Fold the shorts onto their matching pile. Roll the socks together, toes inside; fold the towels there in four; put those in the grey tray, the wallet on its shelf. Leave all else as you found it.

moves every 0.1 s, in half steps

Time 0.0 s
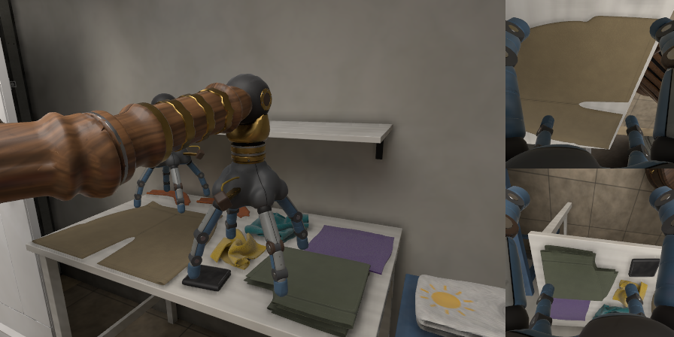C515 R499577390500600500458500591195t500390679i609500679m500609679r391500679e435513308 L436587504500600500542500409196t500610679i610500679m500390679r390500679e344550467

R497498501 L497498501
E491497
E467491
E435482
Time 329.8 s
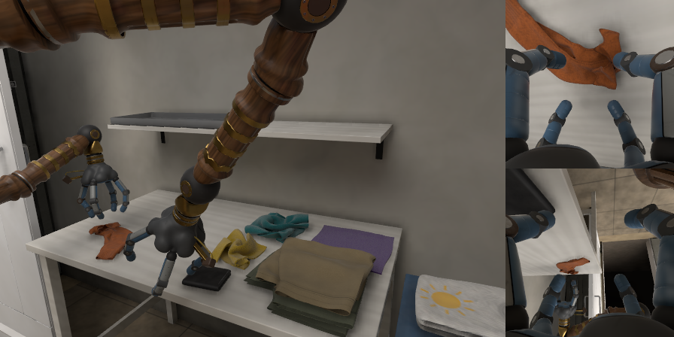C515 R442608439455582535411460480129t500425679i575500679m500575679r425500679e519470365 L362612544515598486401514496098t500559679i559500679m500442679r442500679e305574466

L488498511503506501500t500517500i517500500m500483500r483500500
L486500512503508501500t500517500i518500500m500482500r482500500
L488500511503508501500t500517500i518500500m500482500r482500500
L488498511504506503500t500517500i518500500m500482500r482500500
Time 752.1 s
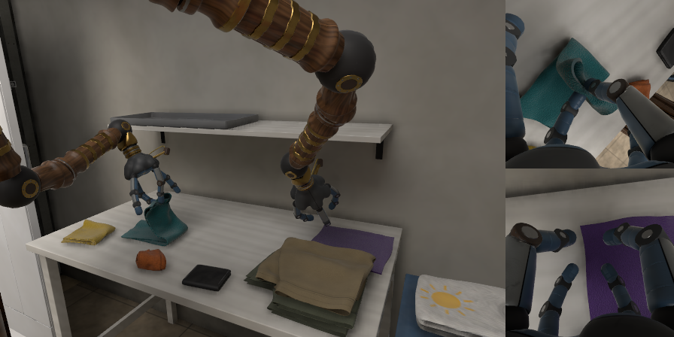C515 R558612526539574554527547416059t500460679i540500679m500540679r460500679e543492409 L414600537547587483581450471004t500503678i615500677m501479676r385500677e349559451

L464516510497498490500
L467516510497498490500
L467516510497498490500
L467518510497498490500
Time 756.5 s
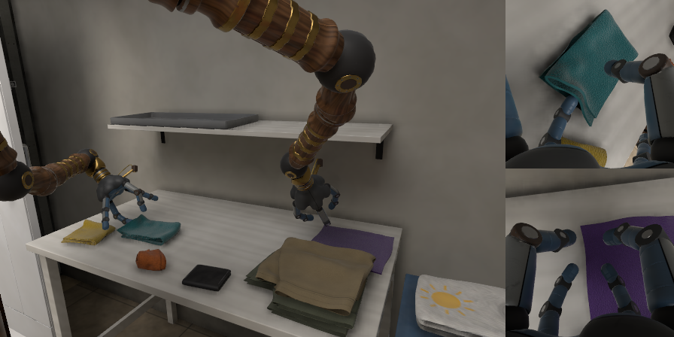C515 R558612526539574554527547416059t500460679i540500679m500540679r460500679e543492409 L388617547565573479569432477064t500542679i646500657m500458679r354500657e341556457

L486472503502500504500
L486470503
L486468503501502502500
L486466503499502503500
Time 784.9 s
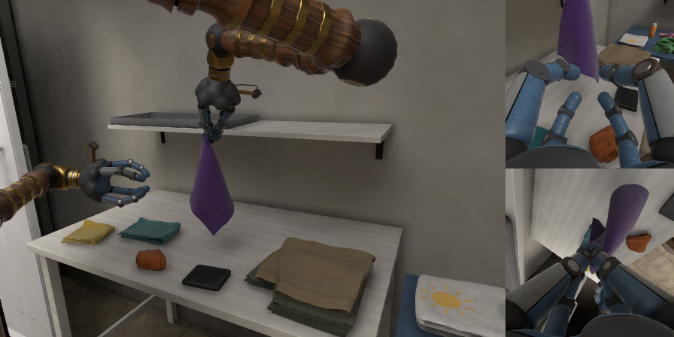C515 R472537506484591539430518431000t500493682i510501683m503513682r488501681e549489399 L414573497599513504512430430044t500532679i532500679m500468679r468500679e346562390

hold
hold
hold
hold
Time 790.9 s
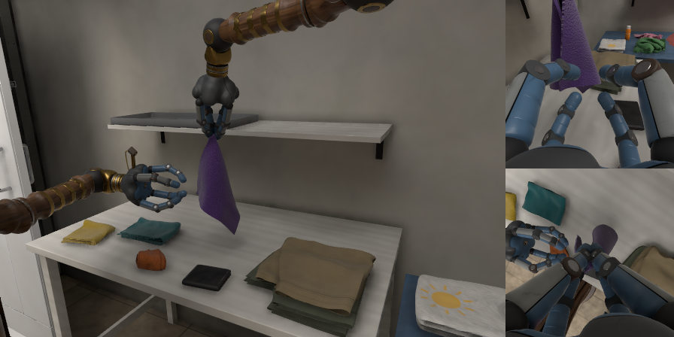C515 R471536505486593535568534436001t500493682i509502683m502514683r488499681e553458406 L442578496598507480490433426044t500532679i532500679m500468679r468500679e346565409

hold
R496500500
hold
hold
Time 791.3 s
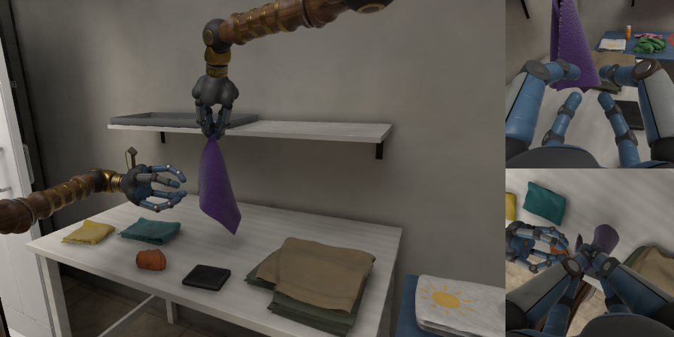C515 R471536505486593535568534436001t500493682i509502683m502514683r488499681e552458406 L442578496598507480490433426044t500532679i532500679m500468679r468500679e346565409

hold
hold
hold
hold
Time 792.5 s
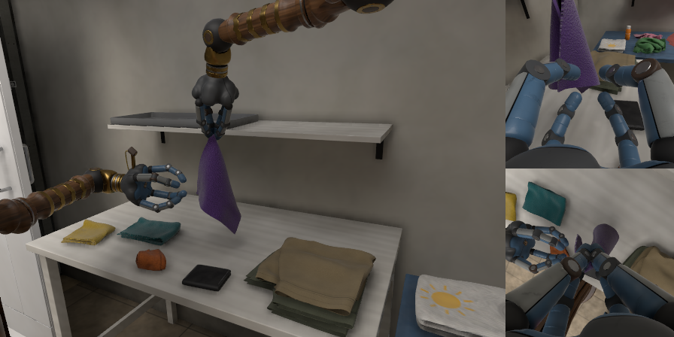C515 R471536505486593535568534436001t500493682i509502683m502514683r488499681e552458406 L442578496598507480490433426044t500532679i532500679m500468679r468500679e346565409

hold
hold
hold
hold
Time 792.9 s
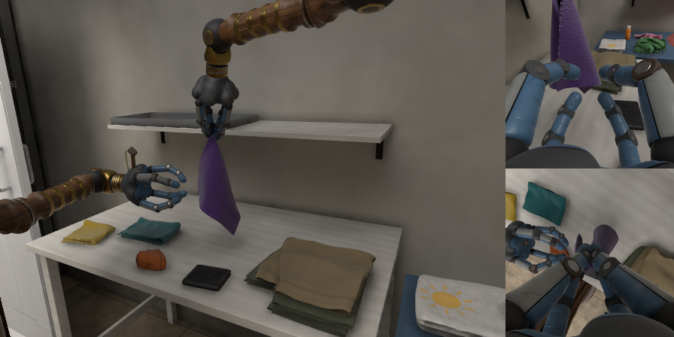C515 R471536505486593535568534436001t500493682i509502683m502514683r488499681e552458406 L442578496598507480490433426044t500532679i532500679m500468679r468500679e346565409

hold
hold
hold
hold
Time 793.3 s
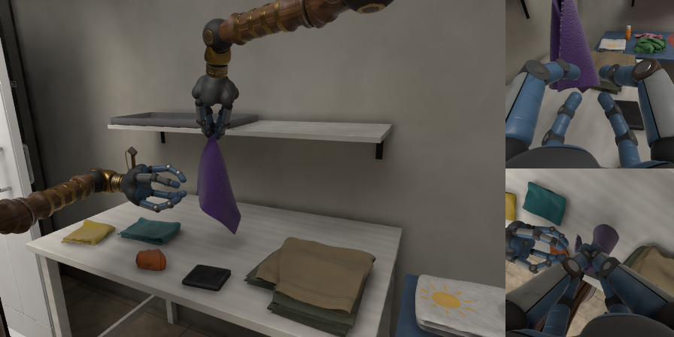C515 R471536505486593535568534436001t500493682i509502683m502514683r488499681e552458406 L442578496598507480490433426044t500532679i532500679m500468679r468500679e346565409

hold
hold
hold
hold
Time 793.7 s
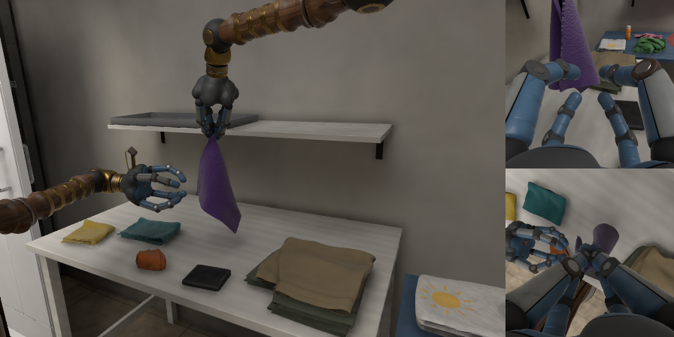C515 R471536505486593535568534436001t500493682i509502683m502514683r488499681e552458406 L442578496598507480490433426044t500532679i532500679m500468679r468500679e346565409

hold
hold
hold
hold
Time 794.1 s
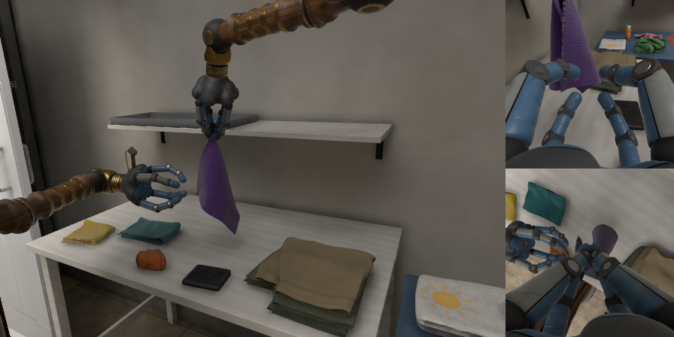C515 R471536505486593535568534436001t500493682i509502683m502514683r488499681e552458406 L442578496598507480490433426044t500532679i532500679m500468679r468500679e346565409

hold
hold
hold
hold
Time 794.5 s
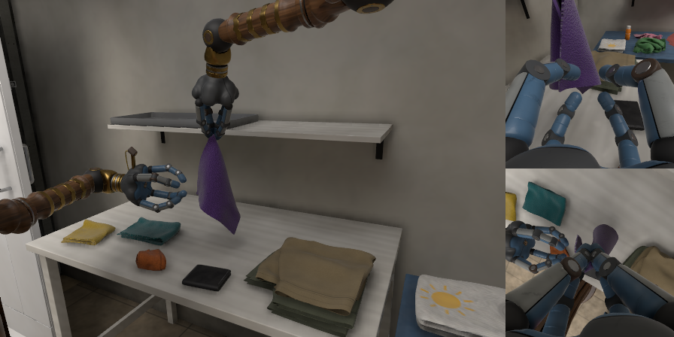C515 R471536505486593535568534436001t500493682i509502683m502514683r488499681e552458406 L442578496598507480490433426044t500532679i532500679m500468679r468500679e346565409

hold
hold
hold
hold
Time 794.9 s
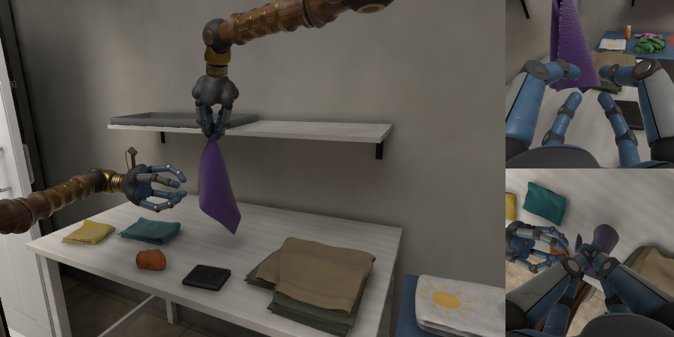C515 R471536505486593535568534436001t500493682i509502683m502514683r488499681e552458406 L442578496598507480490433426044t500532679i532500679m500468679r468500679e346565409

hold
hold
hold
hold
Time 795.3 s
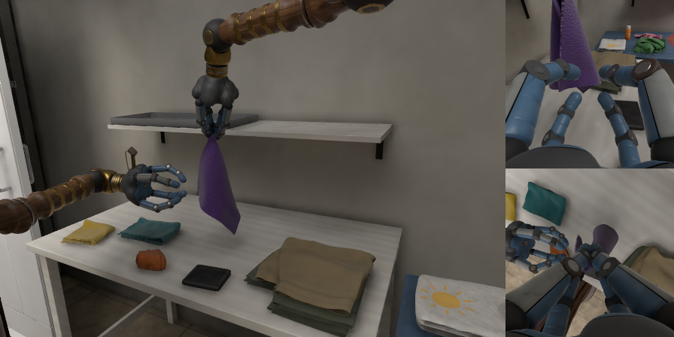C515 R471536505486593535568534436001t500493682i509502683m502514683r488499681e552458406 L442578496598507480490433426044t500532679i532500679m500468679r468500679e346565409

hold
hold
hold
hold
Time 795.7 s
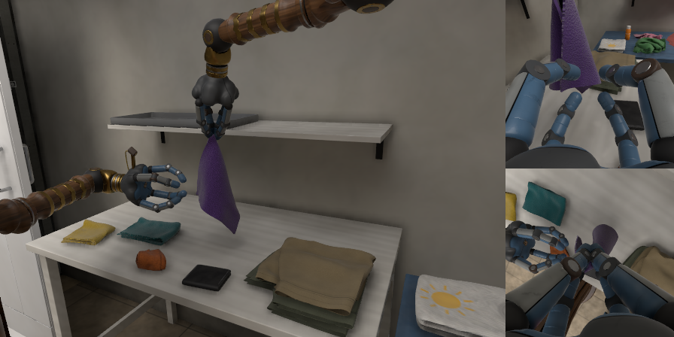C515 R471536505486593535568534436001t500493682i509502683m502514683r488499681e552458406 L442578496598507480490433426044t500532679i532500679m500468679r468500679e346565409

hold
hold
L498500505498502501500
L499500512499504503500
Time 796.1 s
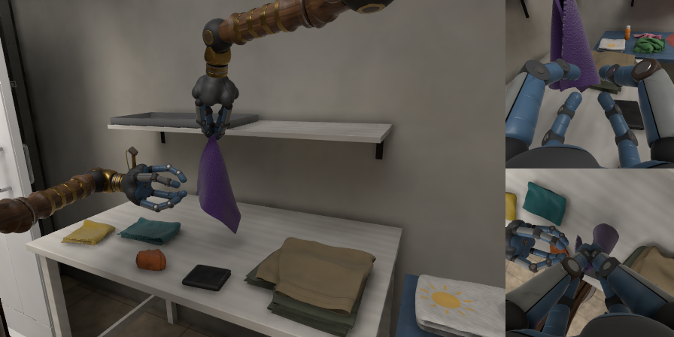C515 R471536505486593535568534436001t500493682i509502683m502514683r488499681e552458406 L442578497597508479490433427044t500532679i532500679m500468679r468500679e346565410

L499500516501508506500
L499502521502510508500
L501502524500510509500
L503502523500510509500
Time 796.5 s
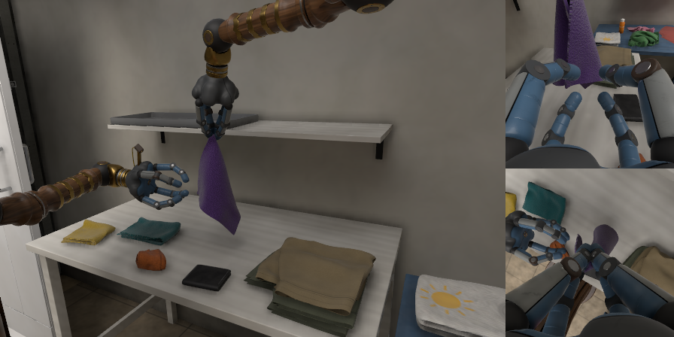C515 R471536505486593535568534436001t500493682i509502683m502514683r488499681e552458406 L443579502595513472488432427044t500532679i532500679m500468679r468500679e346565420

L506502524500510509500
L508502520500510509500
L510502520503510510500
L510502520503510510500
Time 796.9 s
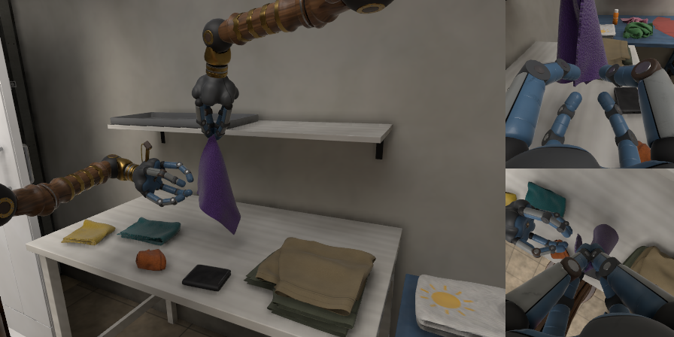C515 R471536505486593535568534436001t500493682i509502683m502514683r488499681e552458406 L444580506592519466487432428044t500532679i532500679m500468679r468500679e347564430

L509502518500510509500
L510500515499508507500
L507500510501506506500
L504500507502504504500
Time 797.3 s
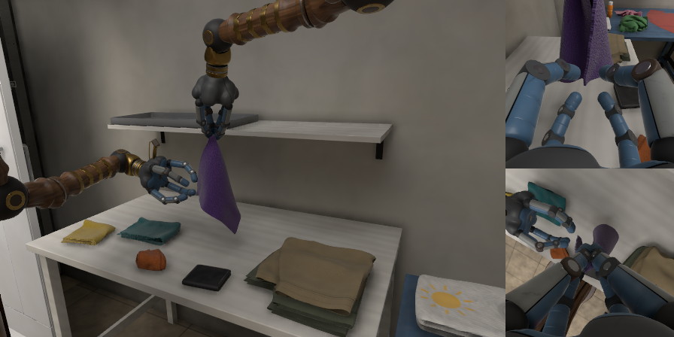C515 R471536505486593535568534436001t500493682i509502683m502514683r488499681e552458406 L447581509588524460486431429044t500532679i532500679m500468679r468500679e348562439

hold
hold
hold
L504498498
L508500498
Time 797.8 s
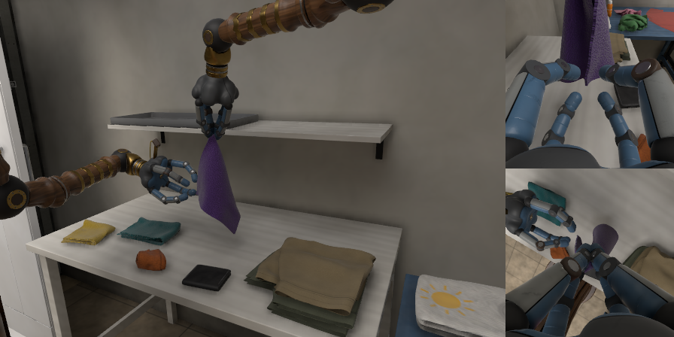C515 R471536505486593535568534436001t500493682i509502683m502514683r488499681e552458406 L447581510588525459486431429044t500532679i532500679m500468679r468500679e349562440

L513500495
L517502493
L517502493501500502500
L517502493
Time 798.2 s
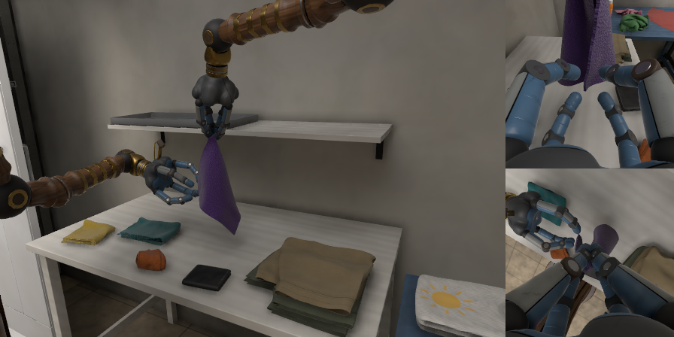C515 R471536505486593535568534436001t500493682i509502683m502514683r488499681e552458406 L451582509588525459486431428044t500532679i532500679m500468679r468500679e349561441

L517502489
L516502487
L515502485
L513504486
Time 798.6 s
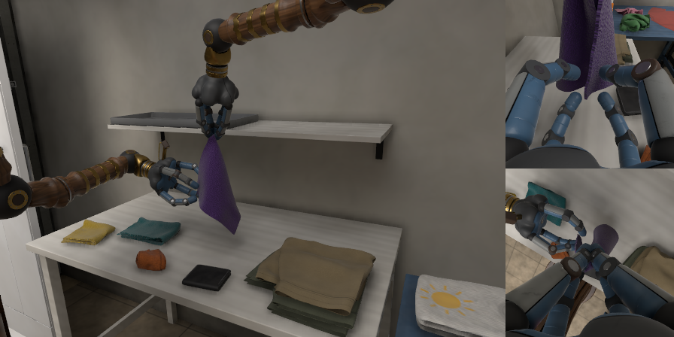C515 R471536505486593535568534436001t500493682i509502683m502514683r488499681e552458406 L455582507588526459487431428044t500532679i532500679m500468679r468500679e350562440

L511504487
L507502487
L504500491
L503500494
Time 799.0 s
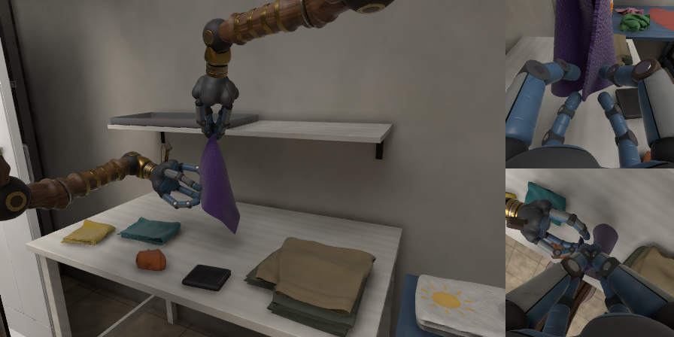C515 R471536505486593535568534436001t500493682i509502683m502514683r488499681e552458406 L457583504588526459487431428044t500532679i532500679m500468679r468500679e350562439

L502498495
hold
hold
hold
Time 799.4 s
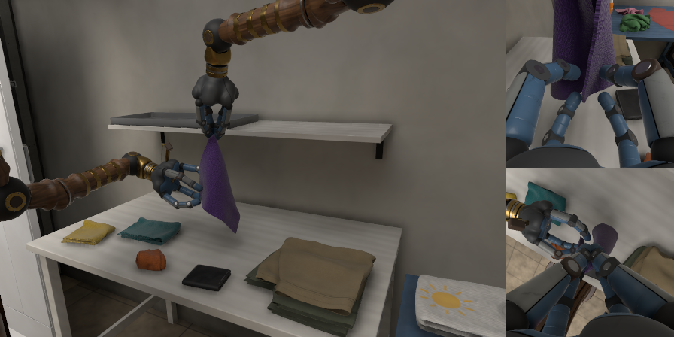C515 R471536505486593535568534436001t500493682i509502683m502514683r488499681e552458406 L458583504588526459487432428044t500532679i532500679m500468679r468500679e350562438

Lt500496500i496500500m500505500r504500500
Lt500495500i495500500m500506500r505500500
Lt500495500i494500500m500506500r506500500
Lt500495500i494500500m500506500r506500500
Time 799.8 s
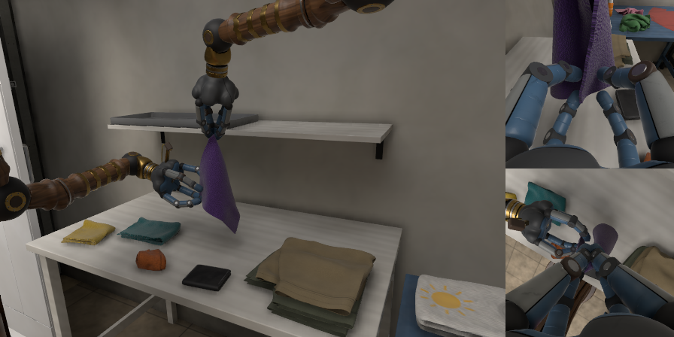C515 R471536505486593535568534436001t500493682i509502683m502514683r488499681e552458406 L458583504588526459487432428036t500528679i528500679m500473679r472500679e350562438

Lt500495500i494500500m500506500r506500500
Lt500495500i494500499m500506499r506500499
Lt500495500i494500499m500507499r506500499
Lt500495500i495500500m500506500r506500500
